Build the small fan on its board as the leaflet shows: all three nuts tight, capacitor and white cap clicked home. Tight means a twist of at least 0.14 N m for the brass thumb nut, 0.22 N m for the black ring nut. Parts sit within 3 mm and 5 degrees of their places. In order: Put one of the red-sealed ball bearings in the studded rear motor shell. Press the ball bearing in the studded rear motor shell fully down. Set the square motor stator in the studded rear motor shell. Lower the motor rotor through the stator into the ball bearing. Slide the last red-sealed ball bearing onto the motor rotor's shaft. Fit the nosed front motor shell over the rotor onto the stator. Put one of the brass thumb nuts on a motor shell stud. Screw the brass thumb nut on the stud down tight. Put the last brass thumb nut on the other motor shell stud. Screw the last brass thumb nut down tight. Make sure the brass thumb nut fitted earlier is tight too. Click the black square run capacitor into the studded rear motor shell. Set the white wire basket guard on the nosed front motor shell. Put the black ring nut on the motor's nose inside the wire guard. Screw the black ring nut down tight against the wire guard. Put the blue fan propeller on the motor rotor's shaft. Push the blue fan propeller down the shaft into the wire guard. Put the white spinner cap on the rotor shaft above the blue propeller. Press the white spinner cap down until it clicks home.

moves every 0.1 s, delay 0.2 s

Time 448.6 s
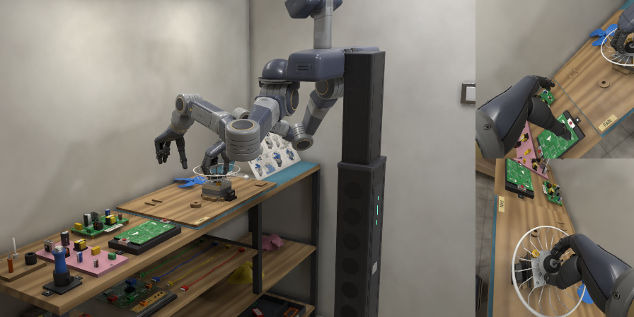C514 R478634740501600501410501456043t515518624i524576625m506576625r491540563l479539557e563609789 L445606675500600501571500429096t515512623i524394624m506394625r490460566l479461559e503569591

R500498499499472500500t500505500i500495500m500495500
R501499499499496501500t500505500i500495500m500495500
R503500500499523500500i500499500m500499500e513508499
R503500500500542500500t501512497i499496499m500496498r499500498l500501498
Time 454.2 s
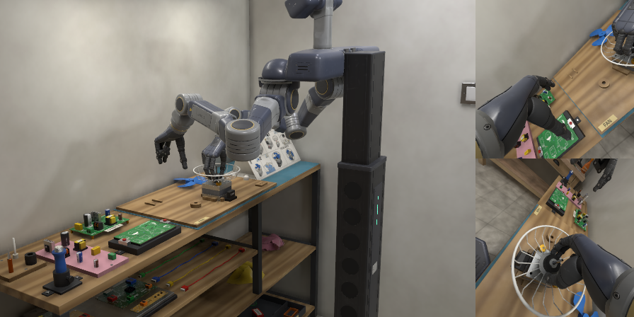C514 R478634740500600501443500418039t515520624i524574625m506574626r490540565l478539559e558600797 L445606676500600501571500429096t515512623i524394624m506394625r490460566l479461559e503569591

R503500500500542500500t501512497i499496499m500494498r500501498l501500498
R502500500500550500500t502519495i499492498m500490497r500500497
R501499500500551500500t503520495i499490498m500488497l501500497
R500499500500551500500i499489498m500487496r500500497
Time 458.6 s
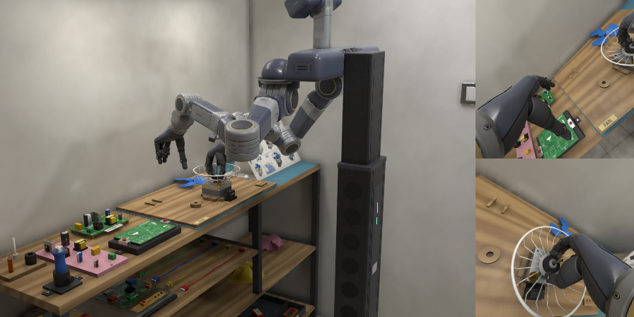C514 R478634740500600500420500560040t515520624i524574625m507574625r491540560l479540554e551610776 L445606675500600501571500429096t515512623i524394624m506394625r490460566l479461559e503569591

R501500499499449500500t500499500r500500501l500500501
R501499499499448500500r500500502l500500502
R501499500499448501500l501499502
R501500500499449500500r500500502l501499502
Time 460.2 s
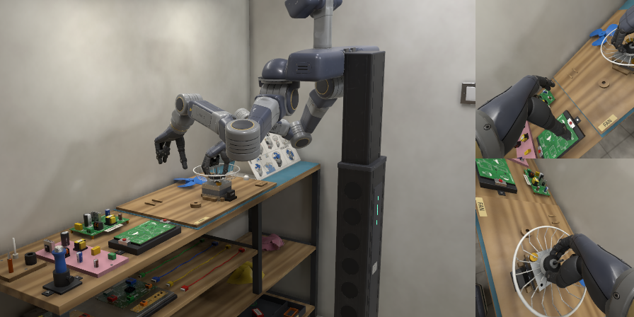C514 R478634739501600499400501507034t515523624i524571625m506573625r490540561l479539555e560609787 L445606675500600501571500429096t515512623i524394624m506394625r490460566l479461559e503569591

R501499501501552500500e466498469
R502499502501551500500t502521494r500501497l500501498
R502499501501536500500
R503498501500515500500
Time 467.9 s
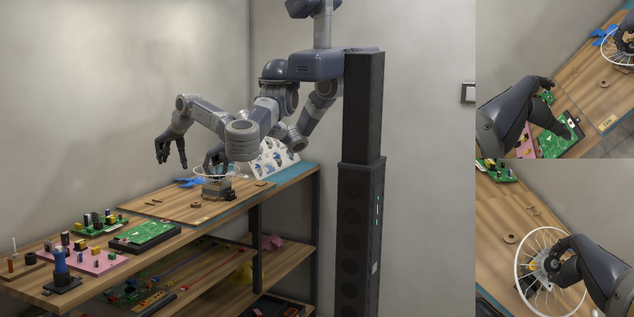C514 R478634739500600499405500531033t510523624i526570625m506573626r490542556l478542551e557610783 L445606675500600501571500429096t515512623i524394624m506394625r490460566l479461559e503569591

Rt497498500i501500500m500503500
Rt498497500i500502500m500504500
Rt500494500i500504500m500506500r500500501l501500501
Rt503493500i498508500m500505500r500498503
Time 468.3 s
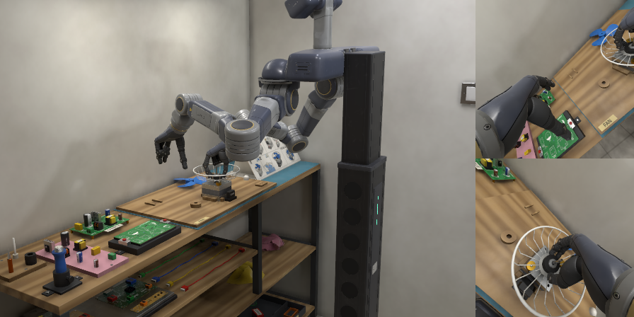C514 R478634740500600500405500532038t509521624i526572625m506575626r490541556l478541551e557610783 L445606675500600501571500429096t515512623i524394624m506394625r490460566l479461559e503569591

Rt505495500i498505500m500502500r500499505l501499505
Rt505498500l500499504
Rt503500500i499500500r500500503
R502497500r500501504l500500502
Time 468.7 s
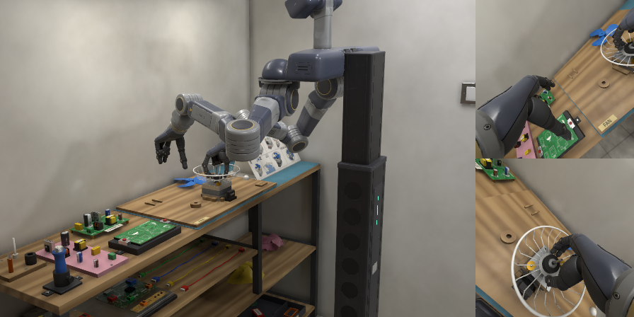C514 R478634740500600500405500532050t513514624i524579625m506580626r490540561l479540555e557610783 L445606676500600501571500429096t515512623i524394624m506394625r490460566l479461559e503569591

R502490500
R501482500r500501503l500500502
R501473501r500500502
R501469500t501500500l500500502e482485505
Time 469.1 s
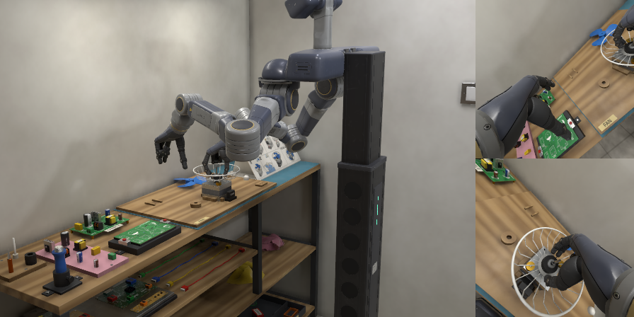C514 R478631739500600499405500532050t514514624i524579625m506579626r490540565l478540557e556610783 L445606675500600501571500429096t515512623i524394624m506394625r490460566l479461559e503569591

R501472500l501500501
R501480501
R502490500l501499501
hold
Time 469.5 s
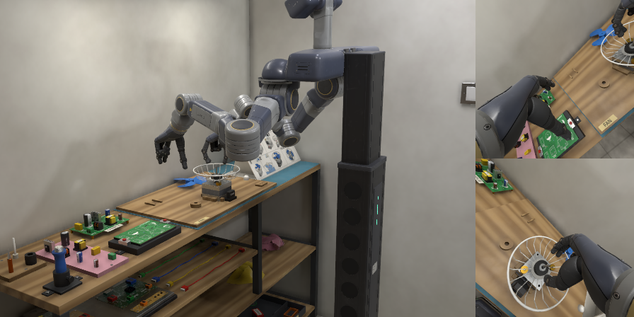C514 R478619740500600500405500532050t515514624i524579625m506579626r490540566l478540559e549604785 L445606675500600501571500429096t515512623i524394624m506394625r490460566l479461559e503569591

hold
hold
hold
hold
R501500501
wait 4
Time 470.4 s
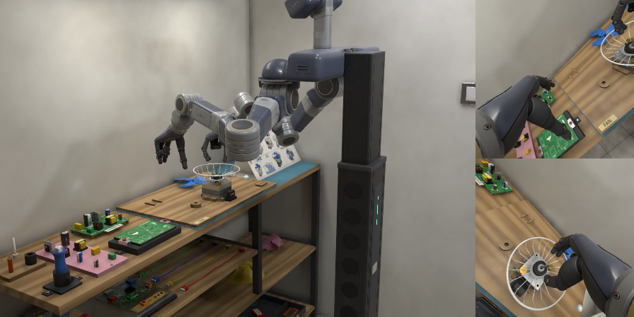C514 R478618740500600500405500532050t515514624i524579625m506579626r490540566l479539560e548603785 L445606675500600501571500429096t515512623i524394624m506394625r490460566l479461559e503569591

hold
Ri500501500m500499499
Rt500494501i498508501m499489495
Rt500485501i495518501m499474480
Rt500478500i494522499m499468462
Rt500480498i493517497m500479458
Ri496508498m500492473
Ri498503499m501497491
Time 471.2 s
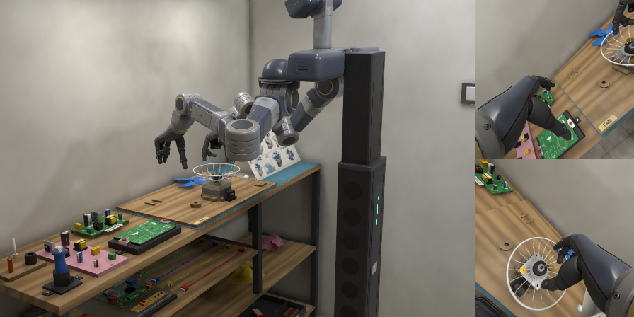C514 R478618740500600500405500532064t515495625i518601626m505547594r490540566l479539560e548603785 L445606675500600501571500429096t515512623i524394624m506394625r490460566l479461559e503569591

Rm501499496
hold
R498499505500498500500t500513502i499492502
R492499514500495500500t500517500i499488501
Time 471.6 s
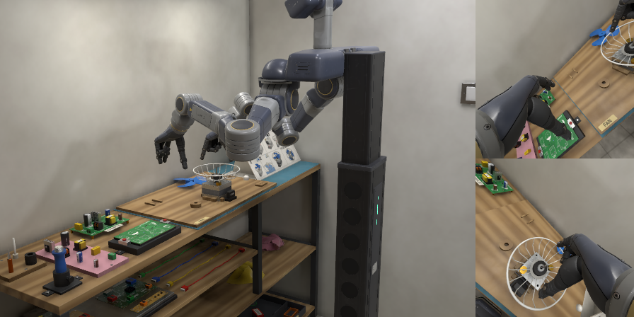C514 R478618740500600500405500532071t515488623i515606624m506543577r490540566l479539560e548603785 L445606675500600501571500429096t515512623i524394624m506394625r490460566l479461559e503569591

R485499524500492500500t500514498i500488501
R478500533500488500500t500509493i500492498
R473502538500486501500t501511486i500491489e508490518
R472506541500485501500t501510485i501488482e507489517
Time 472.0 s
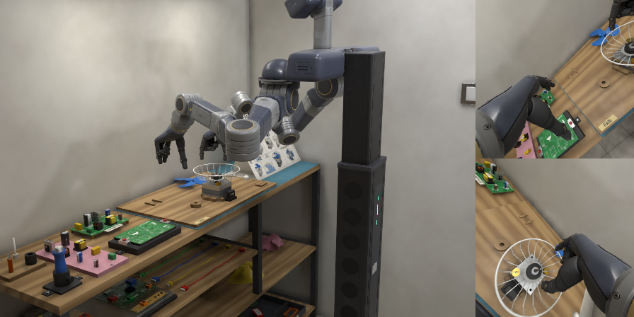C514 R474618745501600500403501525049t515504623i515592626m506543574r490540566l479539560e550603787 L445606675500600501571500429096t515512623i524394624m506394625r490460566l479461559e503569591

R474514541500484500500t500504491i501490485e507492513
R476524538500483501500t500503495i501498492e506496508
R479531535500484501500t500501500i500501500
R481536532500484501500t501508498i501495498m500500498r500500498l500501498
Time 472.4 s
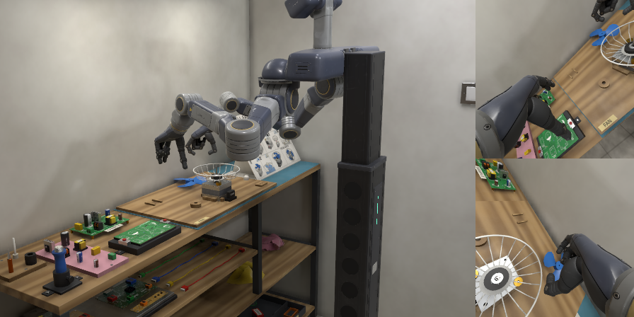C514 R460623765501600500400501499030t516515608i516577608m506543574r490540566l479539560e553598795 L445606675500600501571500429096t515512623i524394624m506394625r490460566l479461559e503569591

R483537529500485501500t500502499i500496499m500501500r500500499l500500499
R484535527500486501500t500507498i501492498m500500498r500500498l500500498
R487529523500488501500t500497500i500502501m500500501r500500501l500500501
R491520516500491501500
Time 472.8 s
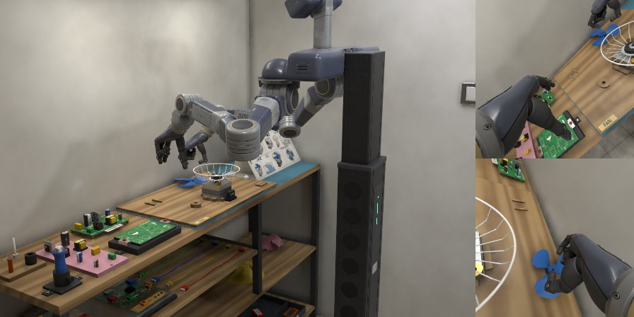C514 R451639779501600500403501475024t516520606i517574607m506544574r490540565l479539559e551597795 L445606675500600501571500429096t515512623i524394624m506394625r490460566l479461559e503569591

R496512509500495501500
hold
R501500501
hold
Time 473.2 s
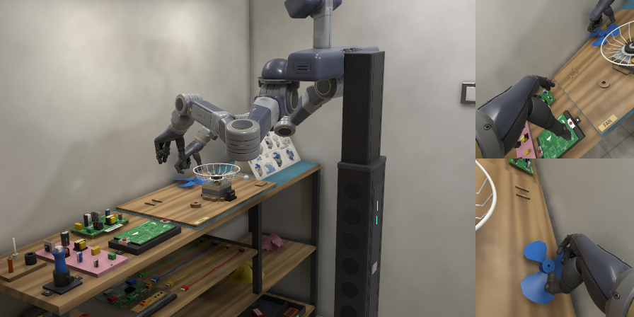C514 R447647785500600500406500465027t516518606i516576608m506543574r490540566l479539559e548595793 L445606675500600501571500429096t515512623i524394624m506394625r490460566l479461559e503569591

hold
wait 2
R502499499
hold
hold
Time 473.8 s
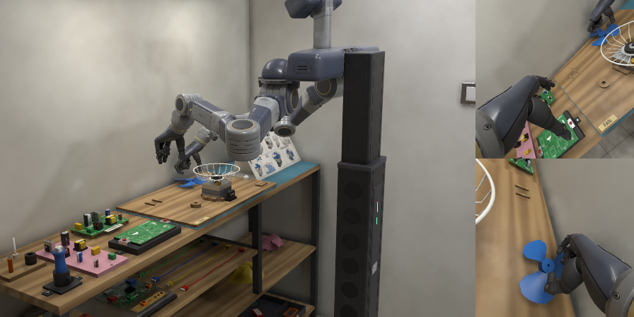C514 R446647785500600500406500465027t516517606i516576608m506543574r490540566l479539559e548595793 L445606675500600501571500429096t515512623i524394624m506394625r490460566l479461559e503569591

hold
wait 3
R501505500
R501512500500500499500
R501514500
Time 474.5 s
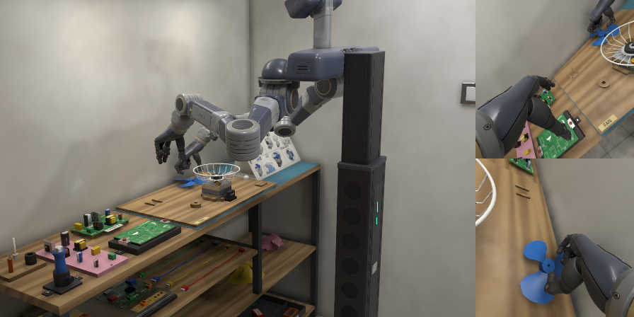C514 R447647785500600500406500465027t516517606i516576608m506543574r490540566l479539559e548595793 L445606675500600501571500429096t515512623i524394624m506394625r490460566l479461559e503569591

R501513501
R502512501
R502510500
R501505500
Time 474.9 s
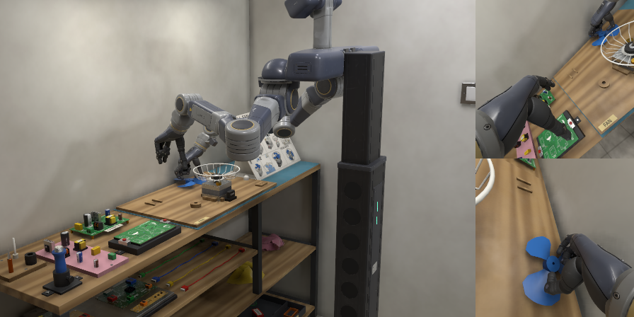C514 R447654785501600500406501465027t516517606i516576608m506543574r490540566l479539559e547597791 L445606675500600501571500429096t515512623i524394624m506394625r490460566l479461559e503569591

hold
hold
Rt500504500i500496500
Rt500505500i500495500
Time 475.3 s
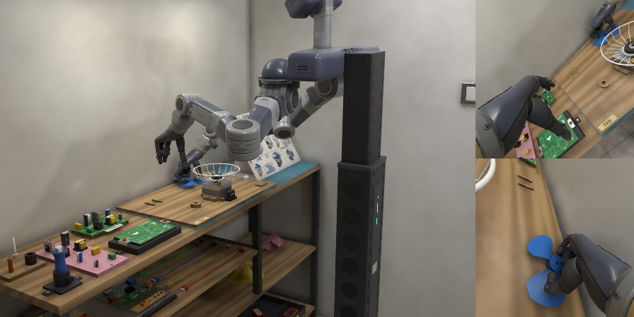C514 R447655785501600500406501465027t516517606i516576608m506543574r490540566l479539559e546597790 L445606675500600501571500429096t515512623i524394624m506394625r490460566l479461559e503569591

Ri500495500
Rt500503500i500495500
Ri500495500
hold
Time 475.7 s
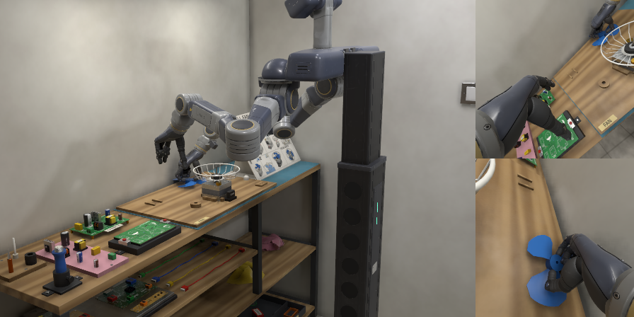C514 R447655785501600500406501465020t516522606i517571608m506543574r490540566l479539559e546597790 L445606675500600501571500429096t515512623i524394624m506394625r490460566l479461559e503569591

Rt500499499i500498499
Rt501503499i501496498m500500498r500500498l500500498
Rt500506498i501493497m500500497r500500497
Rt500507498m500500497r500500497l501500497
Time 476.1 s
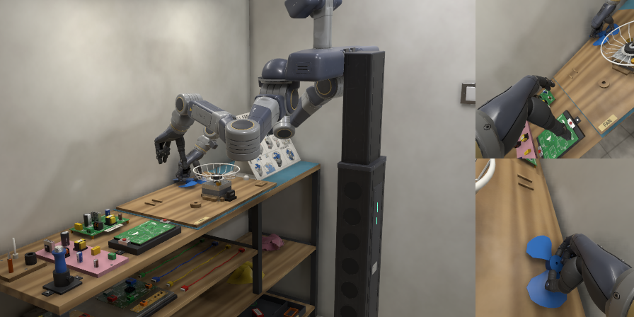C514 R447655785501600500406501465019t516522606i517568608m506543574r490540566l479539559e546597790 L445606675500600501571500429096t515512623i524394624m506394625r490460566l479461559e503569591

Rt500507498i501491497m500500497r500500497
Rm500500497r500500497l501501498
Rm500500497r500500497l501501498
R502495500m500500497r500500497l500500498
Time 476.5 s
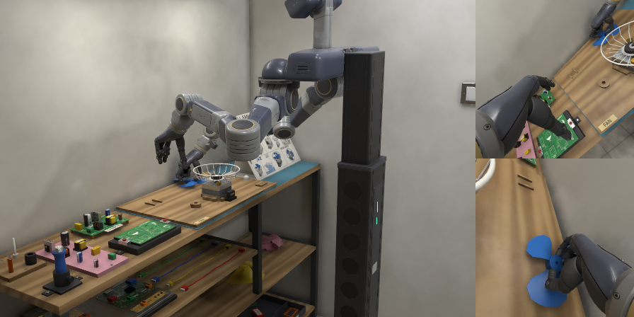C514 R447655785501600500406501465017t517524606i517568608m506543570r490540562l479539556e546597790 L445606675500600501571500429096t515512623i524394624m506394625r490460566l479461559e503569591

R502491500m500500497l500500498
R501488500m500500497r500501497l500500498
R501486500
R501484500m500501498l500501498e500494506
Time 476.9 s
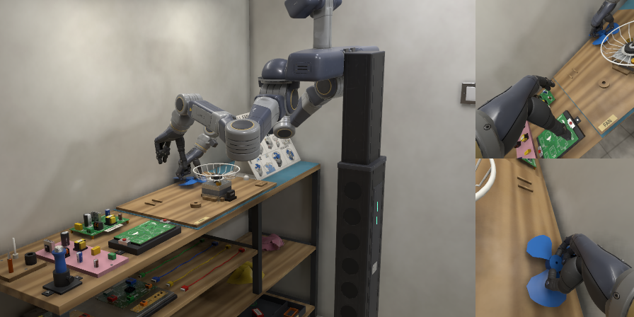C514 R447653785501600500406501465017t517524607i517568608m506544566r490540559l479540553e547597791 L445606675500600501571500429096t515512623i524394624m506394625r490460566l479461559e503569591

R501484500e500493507
R501490500m500501498r499501499
hold
R502499500
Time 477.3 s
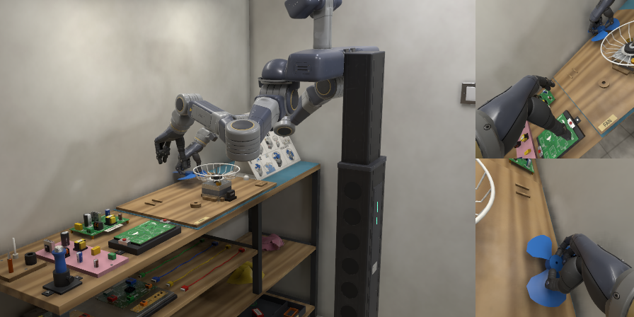C514 R446647785501600500406500465017t517524607i517568608m506544564r490541557l478541551e547595793 L445606675500600501571500429096t515512623i524394624m506394625r490460566l479461559e503569591

Rr500502499l500501500
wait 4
R503491497
R506481493500499500500
R509470489
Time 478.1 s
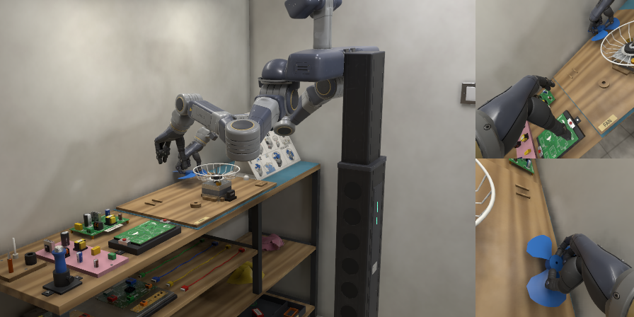C514 R447647785501600500406501465017t517524607i517568608m506545563r490543556l478542551e547595794 L445606675500600501571500429096t515512623i524394624m506394625r490460566l479461559e503569591

R511463487501498500500
R512458484
R513458482500498500500
R517462476499497500500e503492508
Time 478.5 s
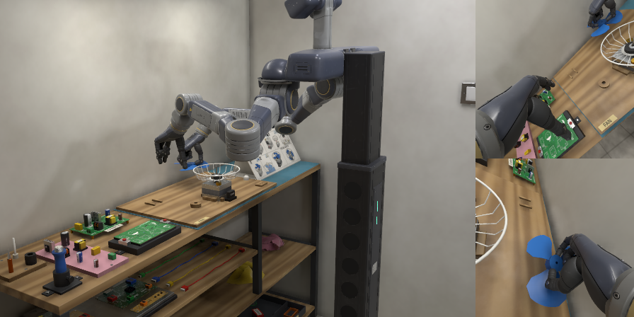C514 R450633780501600501407501463017t517524607i517568608m506545563r490543556l478542551e550593797 L445606675500600501571500429096t515512623i524394624m506394625r490460566l479461559e503569591

R521470471e504495506
R524481465500498500500e505502502
R527491462500498500500
R528497460500498499500
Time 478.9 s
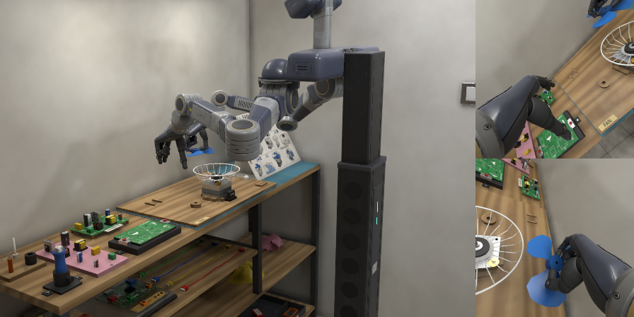C514 R457618770500600500408500460017t517524607i517568608m506545563r490543556l478542551e551591800 L445606675500600501571500429096t515512623i524394624m506394625r490460566l479461559e503569591

R528499460500497499500
R526501463
R523503468500498500500e503508495
R517506476e503506496
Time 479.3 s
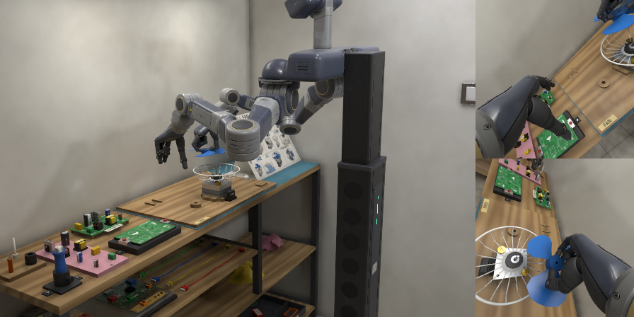C514 R468616752500600501410501457017t517524607i517568608m506545563r490543556l478542551e554596798 L445606675500600501571500429096t515512623i524394624m506394625r490460566l479461559e503569591

R512510484
R509512489499499500500
R507511492
R504507496500499500500
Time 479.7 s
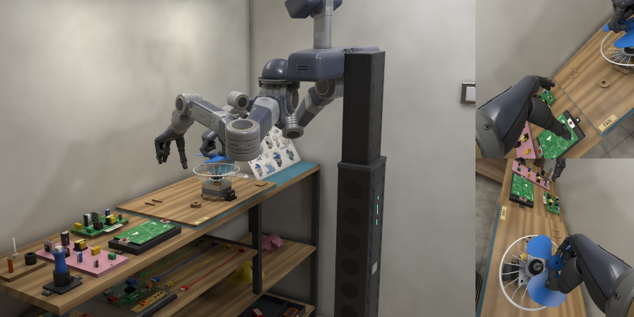C514 R476620741500600501411501455017t517524607i517568608m506545563r490543556l478542551e557600795 L445606675500600501571500429096t515512623i524394624m506394625r490460566l479461559e503569591

hold
hold
hold
hold
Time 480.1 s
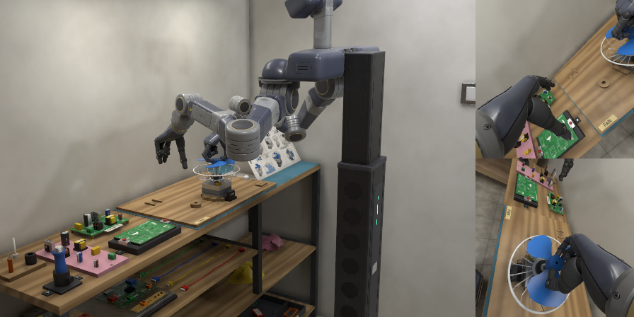C514 R477623739500600501411501454017t517524607i517568608m506545563r490543556l478542551e557602794 L445606675500600501571500429096t515512623i524394624m506394625r490460566l479461559e503569591

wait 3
R501502501500500499500
R501504501501500498500
R501505501
R501506501
R502507500
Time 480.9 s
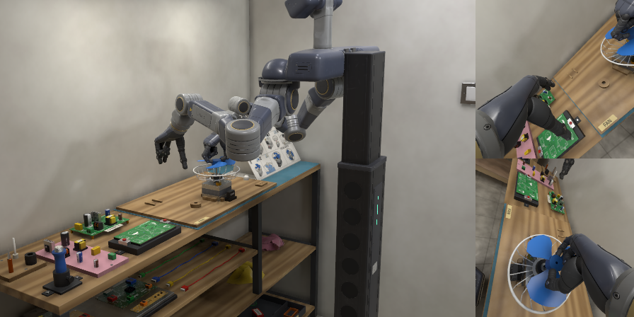C514 R477624739502600501411503454017t517524607i517568608m506545563r490543556l478542551e557601794 L445606675500600501571500429096t515512623i524394624m506394625r490460566l479461559e503569591

R502506500
R502505500
hold
hold
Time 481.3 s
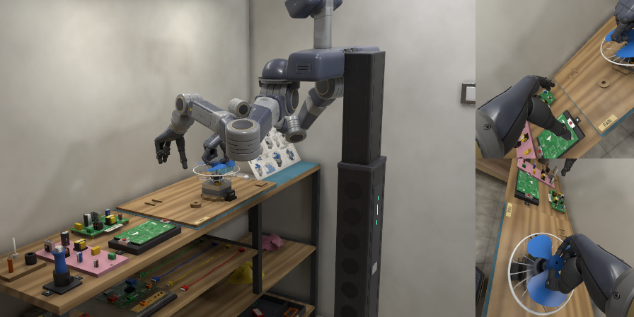C514 R477626739502600502411502454017t517524606i517568608m506545563r490543556l478542551e558602794 L445606675500600501571500429096t515512623i524394624m506394625r490460566l479461559e503569591

R502501501
R502500500t499505498i501493498
Rt500502499i501497499
Rt500499500i500501500
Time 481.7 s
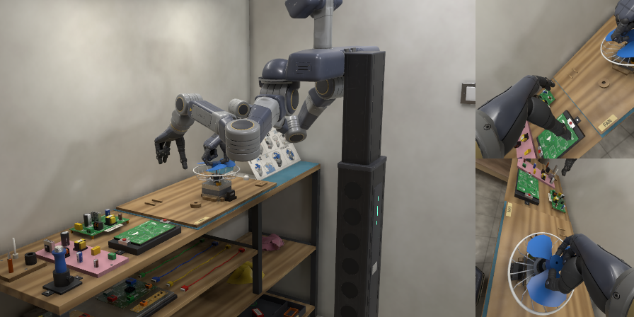C514 R477626739502600502411503454017t517524607i517568608m506545563r490543556l478542551e558602794 L445606675500600501571500429096t515512623i524394624m506394625r490460566l479461559e503569591

Rt500497500i500502500
Rt499496500i499503500
Rt499495500i499504500
Rt498494501i499506500m500499505r500498503l501498503
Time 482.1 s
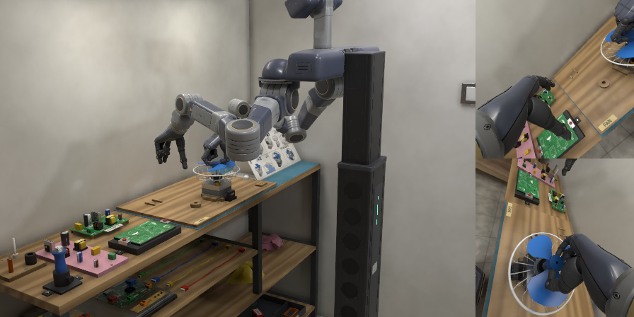C514 R477626739502600502411503454020t517522606i517570608m506545563r490543556l478542551e558602794 L445606675500600501571500429096t515512623i524394624m506394625r490460566l479461559e503569591

Rt498494501m500499506r500499503l500499503
Rt500495500m500500506r500498506l501498505
Rm500500506r500499504l500499503
R501498501m500500505
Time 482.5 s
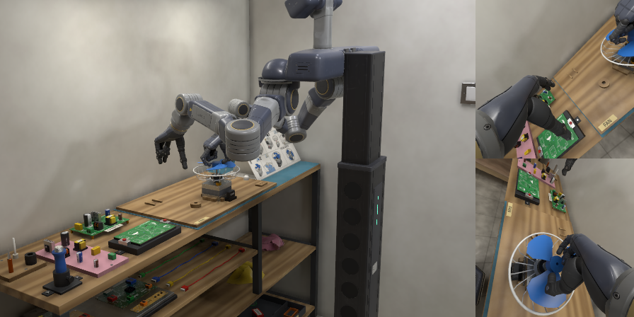C514 R477626739502600502411503454029t515515607i516576608m506544568r490542559l478541554e558602794 L445606675500600501571500429096t515512623i524394624m506394625r490460566l479461559e503569591

R501492501t500500499m500500504r500500502l500500502
R501488500t500502499r500500502
R501491500t500503499r500500502
R502496500r500500502l501500502
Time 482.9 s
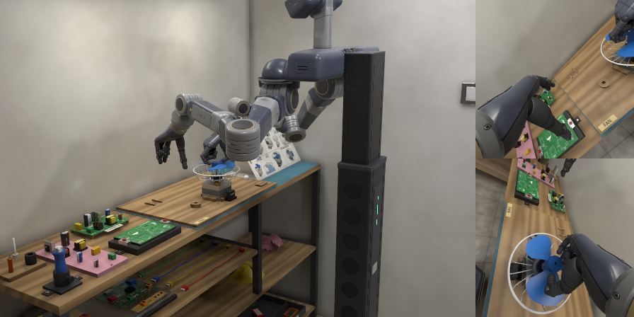C514 R477624739502600502411503454030t516515607i516576608m506544574r490541563l478540557e557602794 L445606675500600501571500429096t515512623i524394624m506394625r490460566l479461559e503569591

hold
hold
Rr500499501
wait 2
Rt501508500i501491500
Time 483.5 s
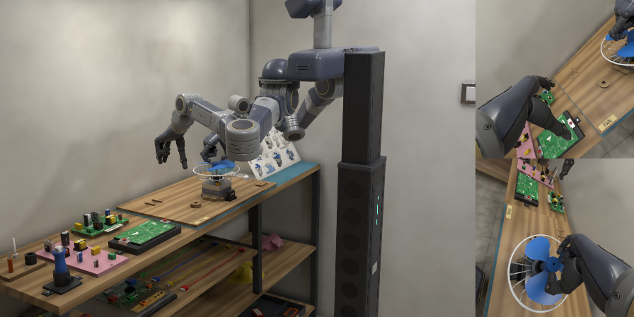C514 R477622739502600502411503454028t516518606i516576608m506544574r490540566l479539559e556601794 L445606675500600501571500429096t515512623i524394624m506394625r490460566l479461559e503569591

Rt502512500i502488500
Ri502488500
Rt501506500i501494500
Ri500495500
Rt500504500
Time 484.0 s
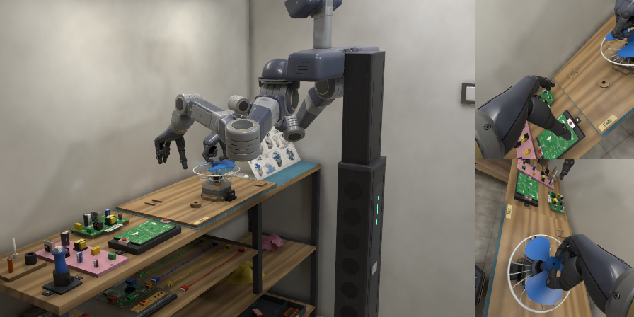C514 R477622739502600502411503454010t517529606i518564608m506544574r490540566l479539559e556601794 L445606675500600501571500429096t515512623i524394624m506394625r490460566l479461559e503569591

Rt500499498i501493497m500500499r500500499l500500499
Rt500499500i500499500m500500501r500501500l500499500
Rt500502499i500497499m499500500r500501500
Rt501511496i502492496m500500498r500500498l500500498
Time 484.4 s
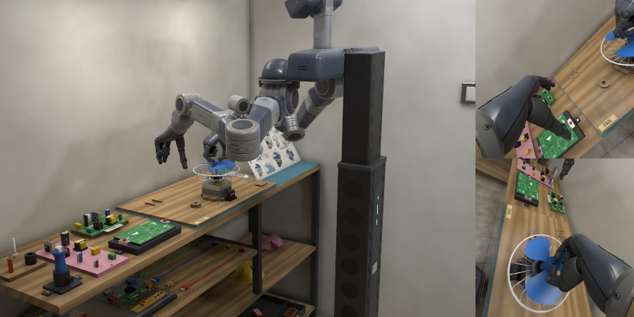C514 R477622739502600502411503454005t517531606i518558607m506544574r490540566l479539559e556601794 L445606675500600501571500429096t515512623i524394624m506394625r490460566l479461559e503569591

R501501501499500501500t500502500i500501500m500499500r500499500l500501500
R500505503498500502500t500499502i499505502m500500501r500500501l500500501
R501507504499500502500
R501508502
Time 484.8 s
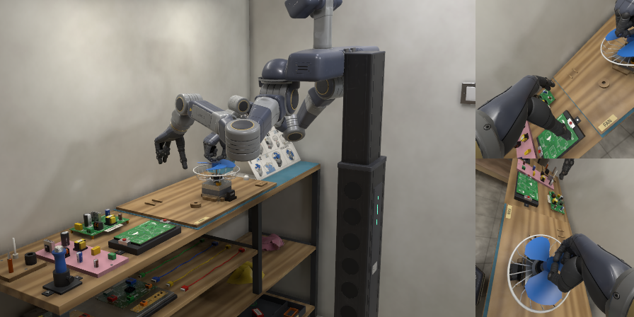C514 R477623740501600501411502454000t518536605i519556606m506543573r490540565l478539559e558602794 L445606675500600501571500429096t515512623i524394624m506394625r490460566l479461559e503569591

R501511501
R501514501
R501515502t499497502i499502502e506504499
R501515502i499503502e506504500
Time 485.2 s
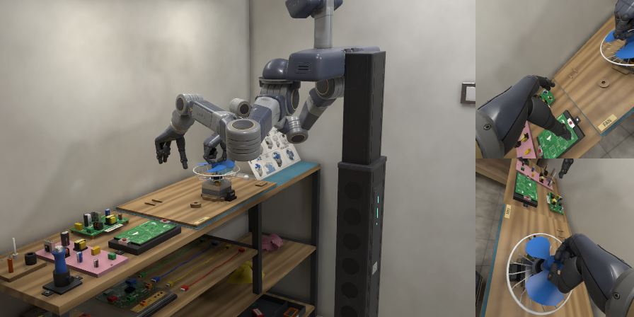C514 R477625740500600500411500454001t518535605i519559607m506544574r490540566l478539560e559603793 L446605675500600501571500429096t515512623i524394624m506394625r490460566l479461559e503569591

R501515502e506505498
R502515502t499497503e506506497
R502513502i499504503e505505498
Rt500496504e504504498
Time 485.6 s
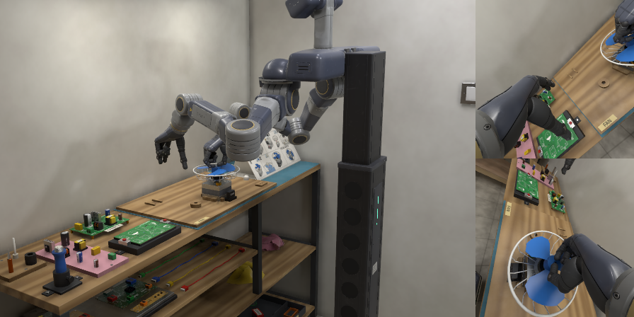C514 R477629740499600500411499454001t518535605i518559607m506544574r490541566l478539560e561605793 L445606675500600501571500429096t515512623i524394624m506394625r490460566l479461559e503569591

hold
Rt500495505i499504504
Rt499495505
Rt499494506i498505505
hold
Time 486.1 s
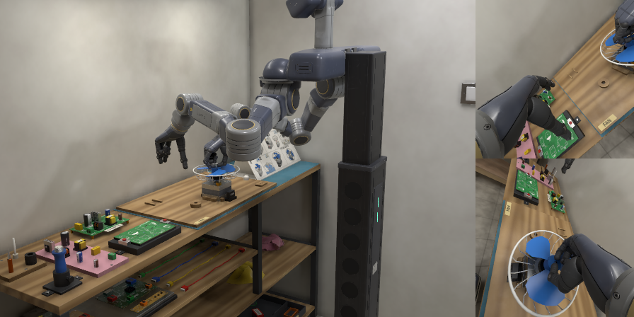C514 R477629740499600500411498454001t517536605i518559607m506544574r490541566l478539560e561605793 L446605675500600501571500429096t515512623i524394624m506394625r490460566l479461559e503569591

hold
R501514502t499493506
R501515502i498506505
Rt499492506
hold
Ri498507505
Rt500491507i498507506
R502512502i498508506
R502505502
R501499502t500482505i497517504
